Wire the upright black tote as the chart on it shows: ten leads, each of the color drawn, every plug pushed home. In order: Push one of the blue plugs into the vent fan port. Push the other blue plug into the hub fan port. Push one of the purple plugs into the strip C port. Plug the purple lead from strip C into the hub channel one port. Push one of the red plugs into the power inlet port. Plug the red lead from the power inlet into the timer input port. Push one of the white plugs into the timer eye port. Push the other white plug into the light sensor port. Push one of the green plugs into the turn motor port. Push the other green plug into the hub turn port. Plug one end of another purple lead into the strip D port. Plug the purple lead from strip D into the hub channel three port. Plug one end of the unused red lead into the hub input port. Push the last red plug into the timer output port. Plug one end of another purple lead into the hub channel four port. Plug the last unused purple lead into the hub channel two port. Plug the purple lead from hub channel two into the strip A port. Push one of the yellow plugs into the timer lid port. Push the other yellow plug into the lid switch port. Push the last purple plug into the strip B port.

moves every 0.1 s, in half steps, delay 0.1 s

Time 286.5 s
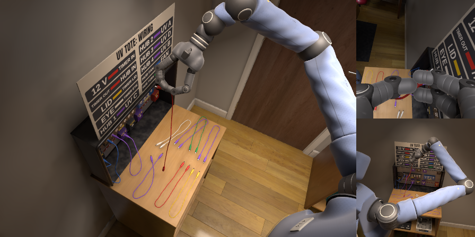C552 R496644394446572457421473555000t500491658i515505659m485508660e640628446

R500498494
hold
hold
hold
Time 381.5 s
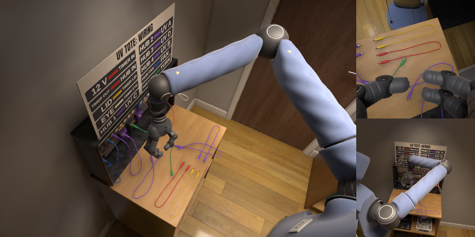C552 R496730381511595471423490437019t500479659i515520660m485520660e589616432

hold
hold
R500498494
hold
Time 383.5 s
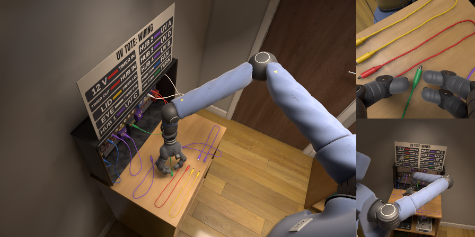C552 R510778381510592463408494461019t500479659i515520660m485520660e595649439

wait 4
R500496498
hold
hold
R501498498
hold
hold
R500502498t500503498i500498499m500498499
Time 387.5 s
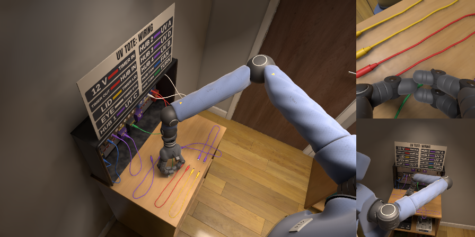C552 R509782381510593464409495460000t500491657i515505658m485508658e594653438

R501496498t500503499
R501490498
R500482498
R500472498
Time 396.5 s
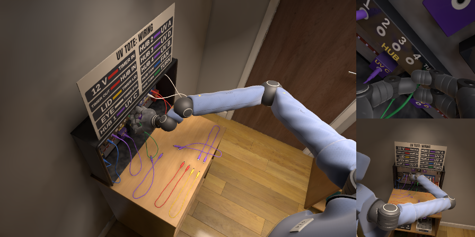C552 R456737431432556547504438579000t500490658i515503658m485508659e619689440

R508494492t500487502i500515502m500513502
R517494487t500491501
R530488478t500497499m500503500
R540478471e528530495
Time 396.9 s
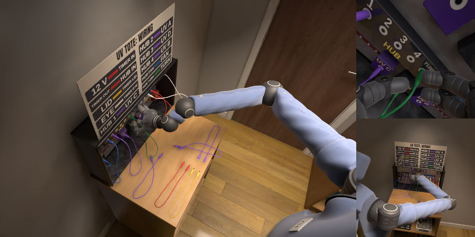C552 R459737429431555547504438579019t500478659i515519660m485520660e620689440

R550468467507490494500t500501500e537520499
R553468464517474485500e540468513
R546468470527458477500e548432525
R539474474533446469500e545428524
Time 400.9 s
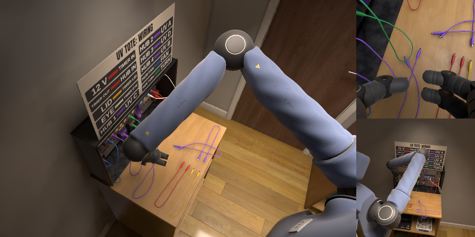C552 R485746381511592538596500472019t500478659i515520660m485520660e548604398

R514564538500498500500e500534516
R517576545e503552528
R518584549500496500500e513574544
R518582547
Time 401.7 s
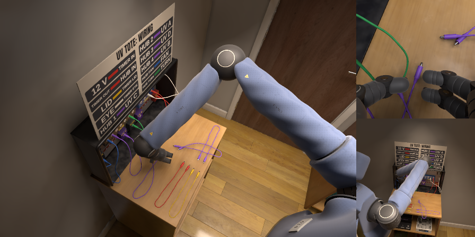C552 R491776399511592538596499474019t500478659i515520660m485520660e549622407

hold
hold
hold
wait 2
R501496498
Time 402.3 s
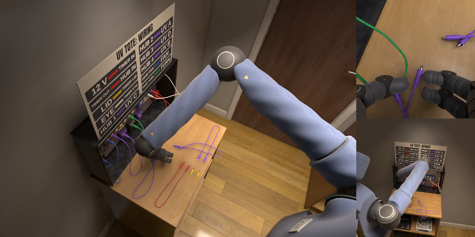C552 R491778400511592538596500474019t500478659i515520660m485520660e550625408

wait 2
Rt500501500i500499500
R500502498t500502499m500499500
R500506498498502500500t500505498i500496499m500496499
R501508496t500502499i500499500m500498500
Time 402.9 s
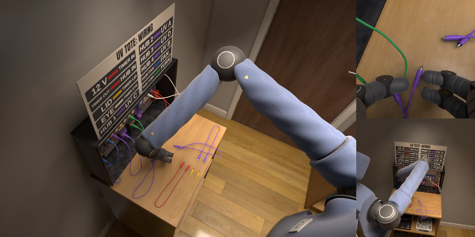C552 R491778400510592538596500474018t500479659i515519660m485520660e550625408

R501508498t500500501
R501508498t500499501
R500506498
R499506496
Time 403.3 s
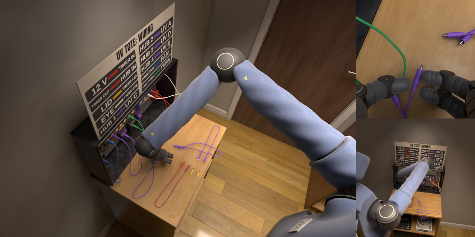C552 R492780400511592537596500473014t500481658i515518660m485518660e550627409

R499508496
R500508498
R501508498
R501496498m500500501
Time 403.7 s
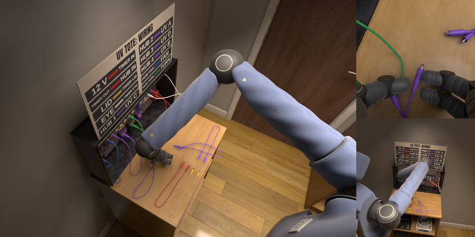C552 R492782400511592537596500473014t500481658i515518660m485518659e550628408

hold
hold
hold
hold
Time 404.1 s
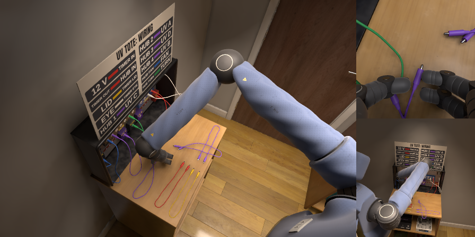C552 R492782400511592537596500473014t500481658i515518660m485518660e550628409

hold
Rt500505500i500496500m500496500
hold
Ri500495500m500495500
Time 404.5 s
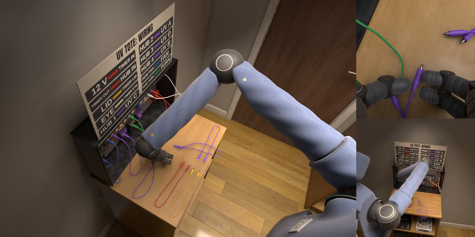C552 R492782400511592537596500473013t500482658i515518660m485517660e550628409

Rt500503500i500495500m500495500
Rt500503500i500495500m500496500
Rt500503500i500495500m500495500
Rt500504500i500495500m500495500
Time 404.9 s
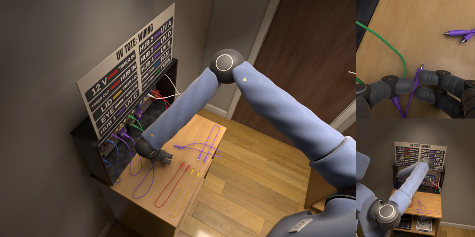C552 R492782400511592537596500473002t500487659i515511660m485511660e550628409

R500498498t500499500i500495500m500500501
R500500498i500495500
Rt500501499i500498500m500499499
Rt500505497i500499498m500496498
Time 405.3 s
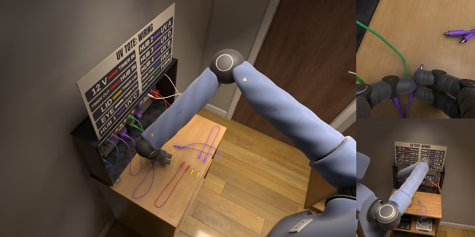C552 R492782400511592537596500473000t500487659i515506660m485510660e550628409

Rt500509495i500497497m500493497
Rt500511494i500495496m500491496
hold
Rm500490495
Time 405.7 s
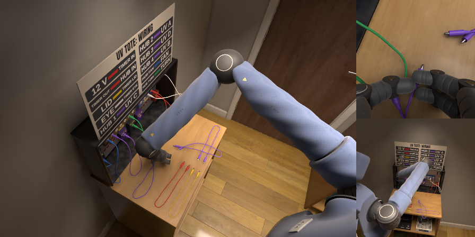C552 R492782400511592537596500473000t500488659i515503657m485510660e550628409

Rt500511493i500497499
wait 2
R501492498
R501484498
R501472498
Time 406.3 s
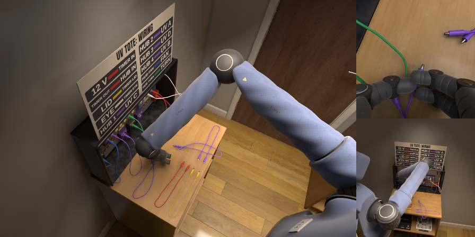C552 R491782400511592537596500473000t500489659i515501657m485511661e550628409

R499462496t500507496i500499500m500490495
R499454496t500503498i500500501m500496499
R501454496
R500468498t500504498
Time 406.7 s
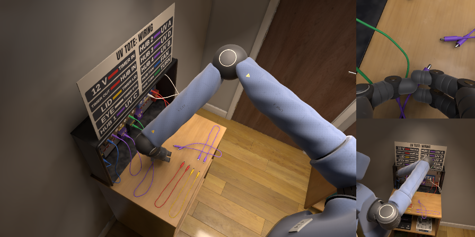C552 R492775400510592537596500473000t500491658i515502658m485506659e552623409

hold
hold
hold
Rt500505497
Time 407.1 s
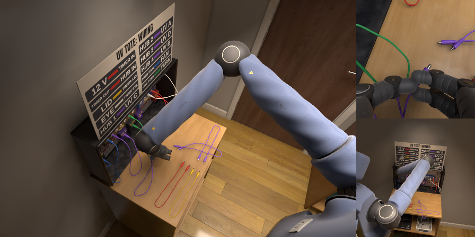C552 R492771400510592537596500473000t500491659i515503658m485506659e553620409

R501494496500502500500i500498500
R500478494500504502500i500498499m500496498
R500456490499508504500
R499432486497520511500e530460513
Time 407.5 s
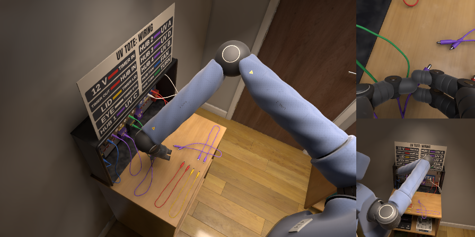C552 R492769400511592537596500472000t500491659i515503659m485506659e553619409

R500416484495534520500e547454523
R500410484492546527500t500506496e562458534
R500408484491554531500t500507496i500497499m500495498
R500412484489558532500t500508495i500496498m500494497
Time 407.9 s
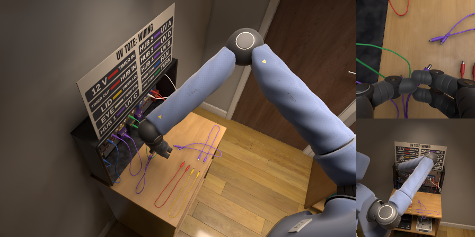C552 R491753397505595532586512450000t500491659i515503658m485506659e563609414

R498416484485560531500i500495498m500493497
R498420484483562531500t500510493i500494497m500492496
R500424484483562529500e571490536
R499426480483562529500e570488532
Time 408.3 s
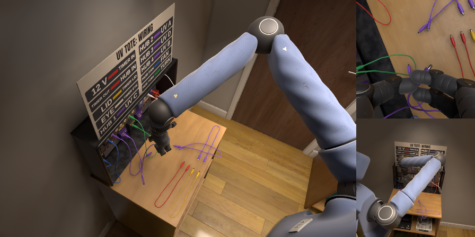C552 R491735394495597522552522417000t500492659i515502658m485506660e579604423

R499428478480564528500e570496532
R500432475478564526500e568504533
R498432476476564527500e567506531
R498432476476562527500
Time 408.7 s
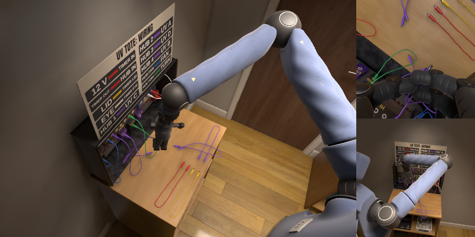C552 R491720390483598513503514401000t500492659i515502658m485506660e593602429

R500434475473562525500
R498434474471562524500
R497436472469560524500e561512522
R497434472467560523500
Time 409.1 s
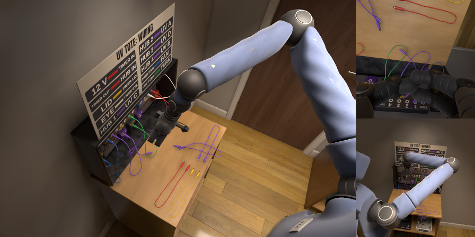C552 R490706385469595506457492410000t500492659i515502658m485506660e606603434

R500432473467560523500
R500432473464558521500
R500430473462556522500e553514516
R499428471460554520500e550510512
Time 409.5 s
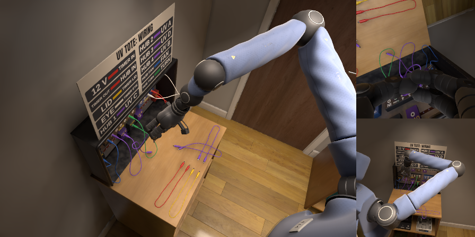C552 R489691380455589500427463443000t500492659i515502658m485506660e617605437

R498426467459554518500e546510511
R498422467457552519500e546510509
R496418466457548519500
R496412466459546516500
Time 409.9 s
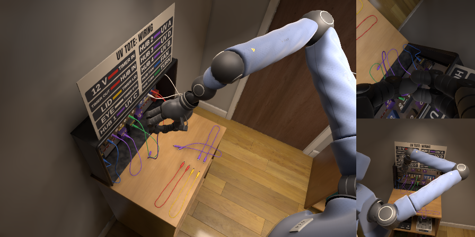C552 R489675374442581495420441490000t500492659i515502658m485506660e626605439

R497408462460542514500
R496408460472528511500e516474492
R495412462485514506500e507460486
R497426470
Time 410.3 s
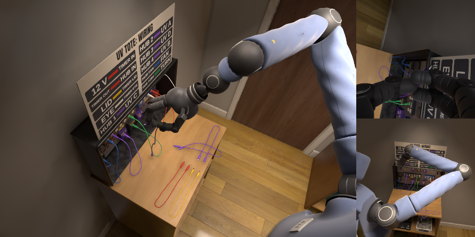C552 R488656367432573493429436530000t500492659i515502658m485506660e630601438

R497448478t500508495i500497499m500494497
R499472488t500505497i500499500m500496499
hold
R500498498
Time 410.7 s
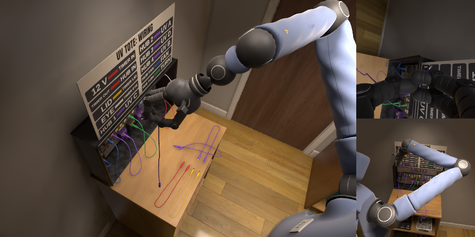C552 R487644362431572493430436533000t500491659i515502659m485506660e629594435

R499498496
Ri500498499
hold
hold
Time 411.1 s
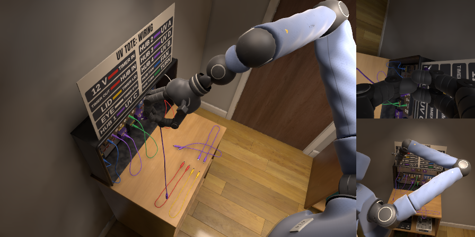C552 R487645362431572493430436533000t500491659i515502659m485505660e628594435

R500498494
hold
hold
hold
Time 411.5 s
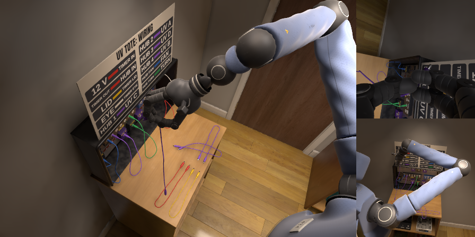C552 R487645362431572493430436533000t500491659i515502659m485505660e628594435

hold
hold
hold
hold
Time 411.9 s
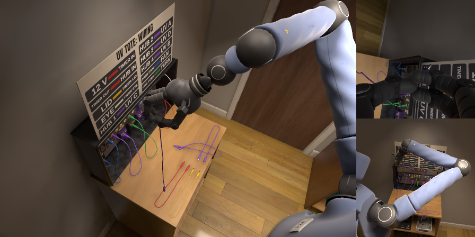C552 R487645362431572493430436533000t500491659i515502659m485505660e628594435

hold
R499522496
R499552496500502500500
R499582496498508500500e492544516
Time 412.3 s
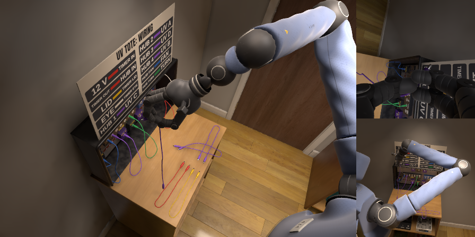C552 R487646362431572493430436532000t500491659i515502659m485505660e628595435

R500600500498512499500e488548517
R501612512496514499500t500506496m500496498e490560519
R501616529494518500500e499572523
R505610552493522498500t500507495i500497498m500495497e513576526
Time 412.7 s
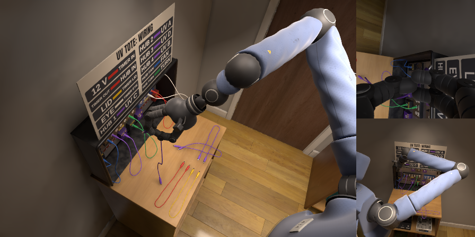C552 R487667364431573496432438539000t500491659i515502659m485505660e624604439

R507602570493524498500t500508495i500496498m500494497e527574524
R507596579493524498500t500509494i500495497m500494496
R507594579494526500500t500510493i500494497m500493495
R506594581494528500500t500511493m500492495
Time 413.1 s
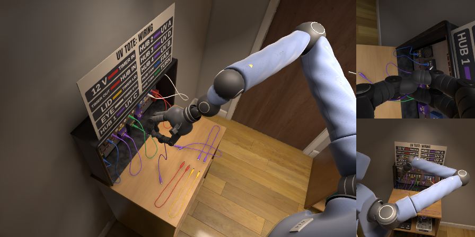C552 R488688376432574503438441552000t500492659i515502659m485505660e628619443

R506594581494528500500i500494497e532570515
R506596583494528500500e536564512
R506594581494528501500e529566509
R508594581494528501500e529566507
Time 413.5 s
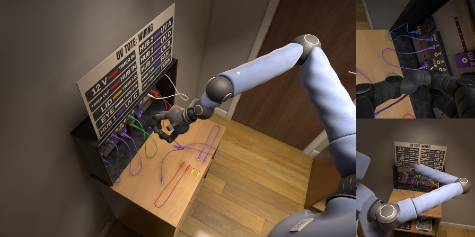C552 R489711397435575513451446568000t500492659i515502659m485506660e633634446

R506592583495528503500e531566507
R504592581495528503500e528570505
R504594583495526503500e528566503
R498596583495524505500e523562501
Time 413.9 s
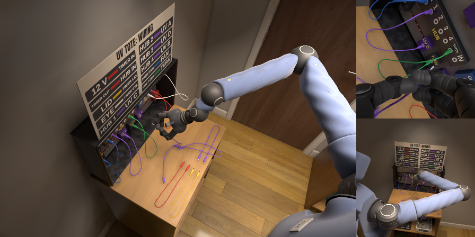C552 R491732415438575522467449579000t500492659i515502659m485506660e638647447

R490594583497522505500
R463578581497518505500
R443574576497514505500e464548495
R433562568499510502500t500508494i500496498m500493496
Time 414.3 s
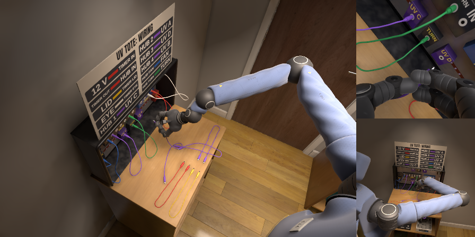C552 R489751431440575528480451585000t500492659i515502659m485506660e639660447

R436548557500506502500t500506496i500497499m500495498
R449534544t500504497i500499500m500497499
R466522529e472516495
R481506513
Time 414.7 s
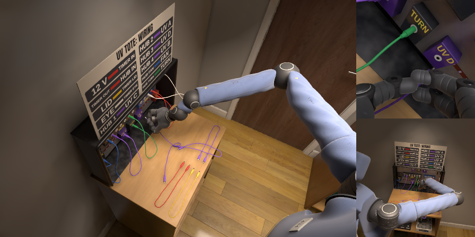C552 R475766447441575531486453587000t500492659i515502659m485506660e629667446

Ri500498499m500496498
Rt500505496i500497499
Rt500506496m500495498
Rm500496498
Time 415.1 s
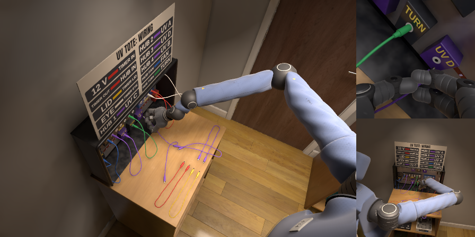C552 R473767449441574531486452587000t500492659i515502659m485506660e626667445

Rt500504497i500498499m500497498
R498494500i500499499
hold
Rt500505497i500498499
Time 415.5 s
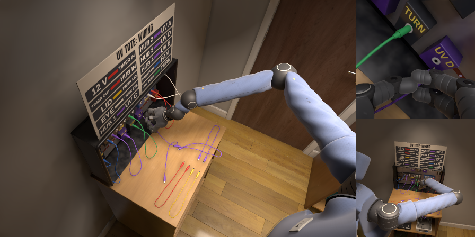C552 R473767449441574531486452587000t500492659i515502659m485505660e626667445

R500496498m500496498
Rt500506496i500497499
hold
R500498498502498500500
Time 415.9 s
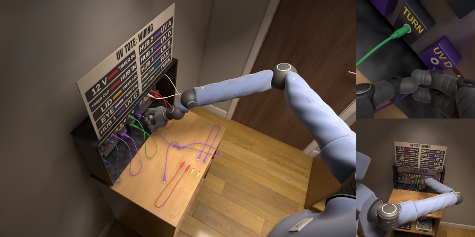C552 R473767449441574531486452587000t500492659i515503659m485506660e626667445

R496500501504496499500t500504497i500499499m500497498
R492502502505494497500i500498499
R492502502505494497500t500505497m500496498
R492500502i500497499
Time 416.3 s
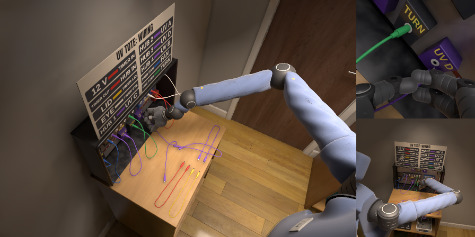C552 R472767450441574531482450585000t500492659i515503659m485506660e625667445

R494498501
R494496500
R492496500
R492496502
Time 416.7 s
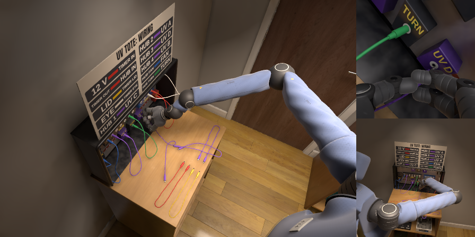C552 R470768451441574531482450584000t500492659i515502659m485506660e624667445

R492496502t500504497i500499499m500497498
R492496500
R501496496i500499500
hold
